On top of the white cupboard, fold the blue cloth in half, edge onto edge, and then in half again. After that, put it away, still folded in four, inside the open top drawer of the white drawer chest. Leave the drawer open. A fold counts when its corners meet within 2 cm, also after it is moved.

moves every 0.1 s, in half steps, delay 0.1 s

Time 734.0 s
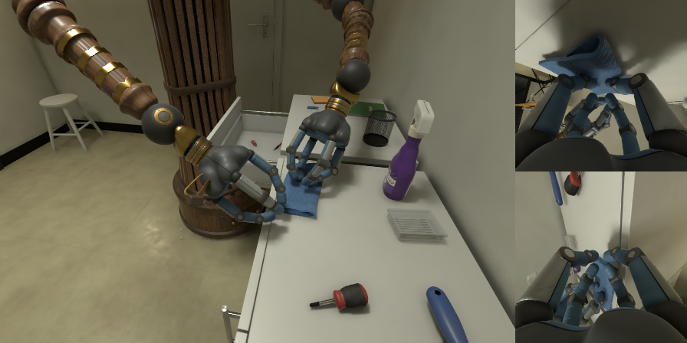C536 R508595347578558476481558580020t500480679i520500679m500520679r480500678e383490407 L530598377456576451588546493028t500524678i524500678m500476679r476500679e578509509

R475496483
R462492493498500499500
R450490512
R447492532
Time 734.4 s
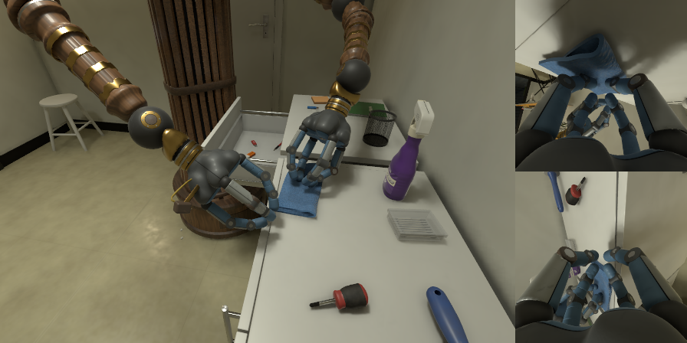C536 R503594342578558476482558579020t500480679i519500679m500520679r480500678e380488408 L530598377456575451588546493028t500524679i524500678m500476679r476500679e578509509

R449492539 Li502501502
R453494537500500497500
R461496530
R473496522
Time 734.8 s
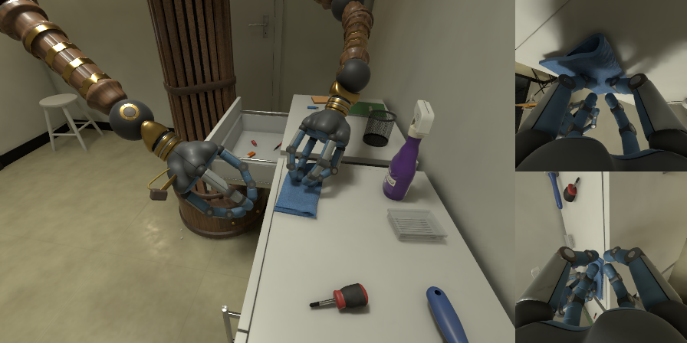C536 R491593350579557475482559579020t500480679i519500679m500520679r480500678e366489412 L530597377456575451588546493028t500524679i524500679m500476679r476500679e578509509

R487496513 Li503501501
Lt500502501
hold
Lt500503500i503501500
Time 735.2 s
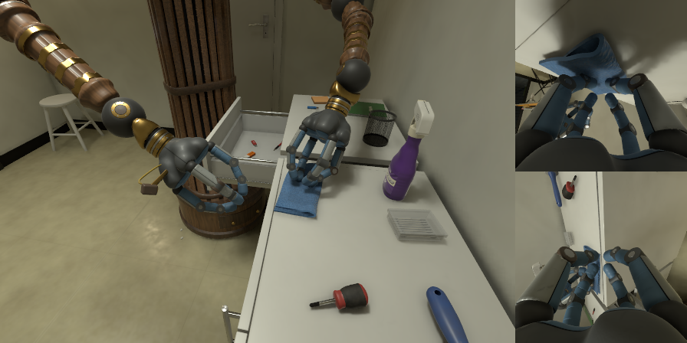C536 R488592352579556476483559579020t500480679i519500679m500520679r480500678e361489413 L530597377456576451588546493028t500524679i524500679m500476679r476500679e578509509

R499498502504502498500t500497500i503500500m500503500r497500500
R494500501522514492500t500492500i508500500m500508500r492500500e515494494 L500496503
R493502499545530485500 L500490503t500502501
R491504498564542477500 L499476502e499488492
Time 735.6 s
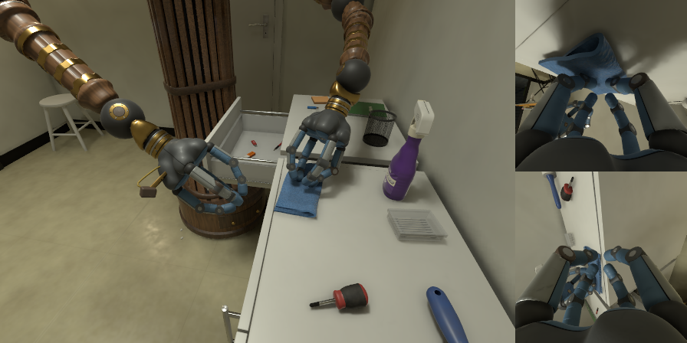C536 R487593352579556476488553584026t500477679i522500678m500522679r478500678e361488413 L530597377456576451588546493029t500525678i524500679m500476679r476500679e578509509

R487508497576548471500 L498466499500496500500i501500501e503476490
R485506496579552471500 L496472489504482498500t500499500i499499500e496460479
R487506497581552472500 L492488481507466495500t500498500i498499500e484432459
R488508499577548474500 L490494477507462495500e469420442
